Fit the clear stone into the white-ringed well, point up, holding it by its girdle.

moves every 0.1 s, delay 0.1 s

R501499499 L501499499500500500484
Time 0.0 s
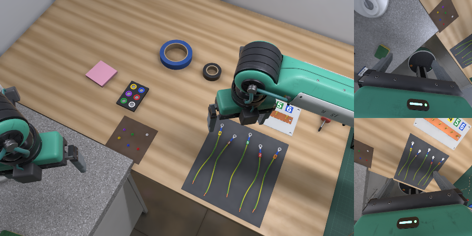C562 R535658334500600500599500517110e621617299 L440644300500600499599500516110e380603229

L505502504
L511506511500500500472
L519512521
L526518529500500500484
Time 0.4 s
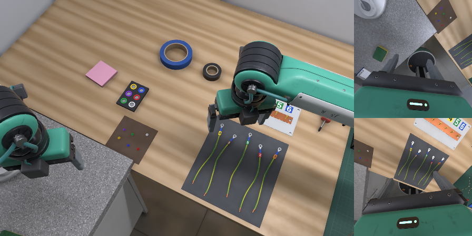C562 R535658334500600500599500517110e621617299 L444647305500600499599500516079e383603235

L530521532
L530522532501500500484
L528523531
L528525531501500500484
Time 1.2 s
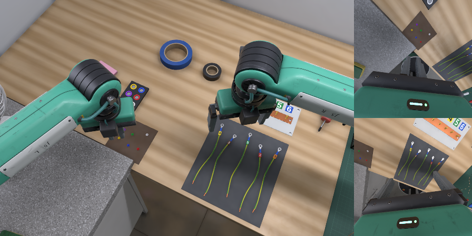C562 R535658334500600500599500517110e621617299 L466668331500600499599500516015e403609259

L522536525e531518523
Re498501501 L520537523e530521520
L517539518
L513541514
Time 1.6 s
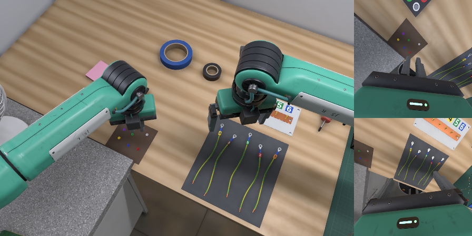C562 R535658334500600500599500517110e621617299 L476684342500600499599500516015e416617269

L508536509
L504529505
L501520501
L501511499500500500500
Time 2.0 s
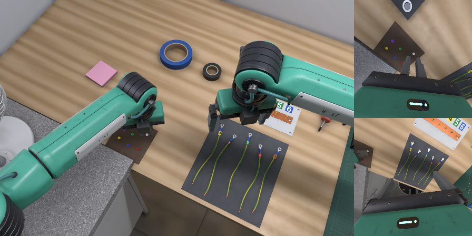C562 R535658334500600500599500517110e621617299 L479699346500600499599500516015e423626273

L500504499
L500501499
hold
hold
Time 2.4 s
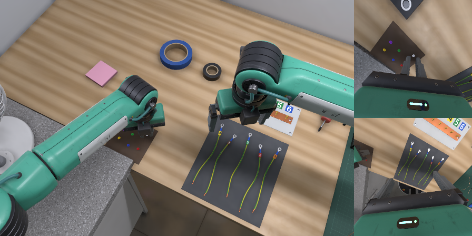C562 R536658334500600500599500517110e621617299 L479701346500600499599500516015e424627273

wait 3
L500498498
hold
L500498498
hold
hold
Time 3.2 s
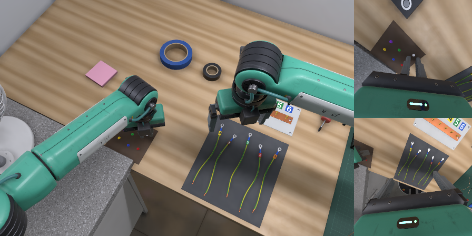C562 R535658334500600500599500517110e621617299 L479701346500600499599500516015e423627273

hold
L500500500
L500502501
L500503502
L500504502
L499504501
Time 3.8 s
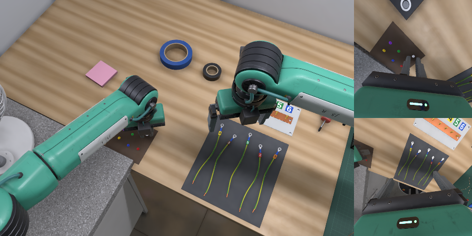C562 R535658334500600500599500517110e621617299 L479702347500600499599500516015e424628273

L499504500
L500504500
L500504499
L500503499
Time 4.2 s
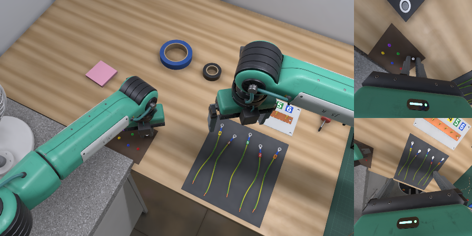C562 R535658334500600500599500517110e621617299 L479704347500600499599500516015e425629274

L500501499
L500500499
L500500499
L500501499
L500499499
hold
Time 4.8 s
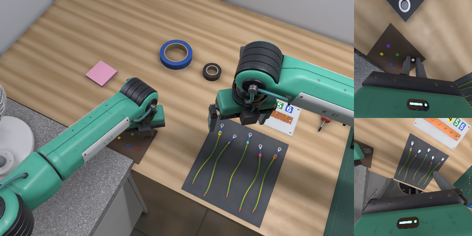C562 R535658334500600500599500517110e621617299 L479705347500600499599500516015e425630274

hold
hold
hold
hold
L500499499500500500494
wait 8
L500499498500500500504
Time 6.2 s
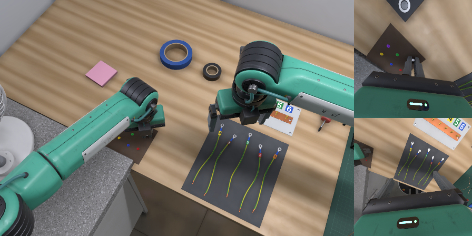C562 R535658334500600500599500517110e621617299 L479705348500600499599500516008e425630274

hold
hold
hold
L500499499501500500497
hold
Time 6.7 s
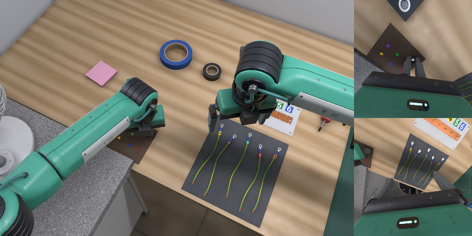C562 R535658334500600500599500517110e621617299 L479705347500600499599500516012e425630273

hold
hold
hold
hold
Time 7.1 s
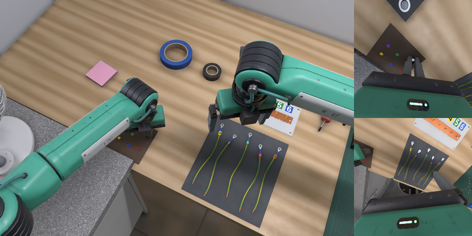C562 R535658334500600500599500517110e621617299 L479705347500600500599500516008e425630273

hold
hold
hold
L500499499500500500504
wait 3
L500499499500500500497
hold
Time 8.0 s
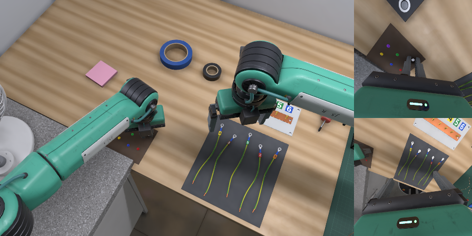C562 R535658334500600500599500517110e621617299 L479705347500600499599500516012e425630274

hold
hold
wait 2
L499492501
L497485505
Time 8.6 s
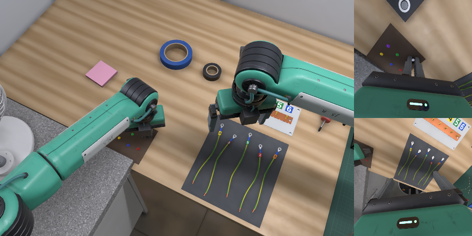C562 R535658334500600500599500517110e621617299 L479705348500600499599500516008e425629274

L492481514
L487482523
L484487530
L483493534
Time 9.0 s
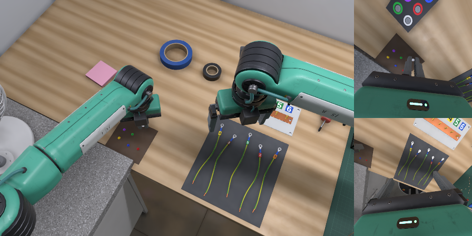C562 R535658334500600500599500517110e621617299 L475698356500600499599500516008e430627276

L483498532
L485501528
L488505521
L491507514
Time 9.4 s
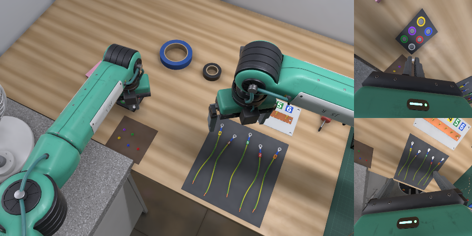C562 R535658334500600500599500517110e621617299 L468698370501600499599500516008e446629281

L495506506
L498504501
L499502498
hold
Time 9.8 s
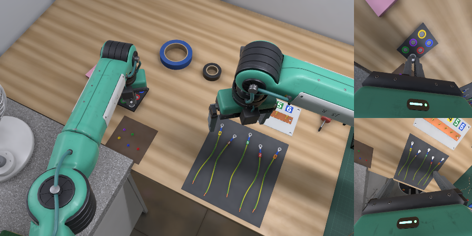C562 R536658334500600500599500517110e621617299 L466700373500600499599500516008e452631282

hold
hold
hold
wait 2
L499498495
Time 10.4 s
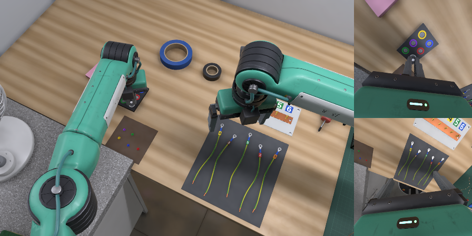C562 R536658334500600500599500517110e621617299 L466701373500600499599500516008e452631282

hold
hold
hold
hold
L500502497
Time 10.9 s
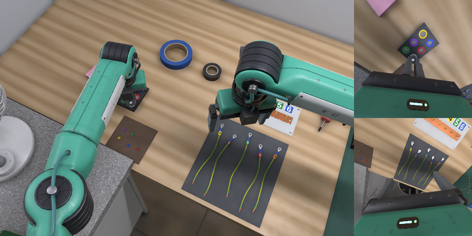C562 R536658334500600500599500517110e621617299 L466700373500600499599500516008e451631281

L500505498
L499506498
L500505497
L500503496
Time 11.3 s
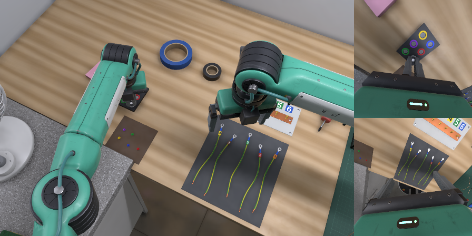C562 R536658334500600500599500517110e621617299 L466703373500600499599500516008e454633282

hold
hold
hold
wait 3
L500499496500500500507
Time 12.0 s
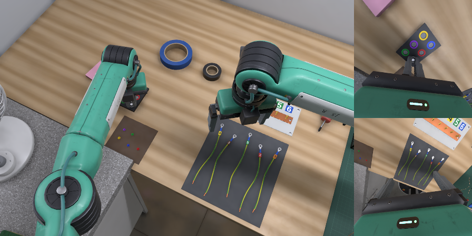C562 R536658334500600500599500517110e621617299 L466704373500600499599500516008e454633282

hold
hold
hold
L500495496
L500490496
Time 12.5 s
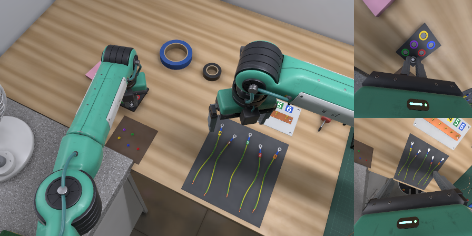C562 R536658334500600500599500517110e621617299 L466704373500600499599500516015e454633282

L499481497500500500510
L500472497
L500464497500500500522
L500461496
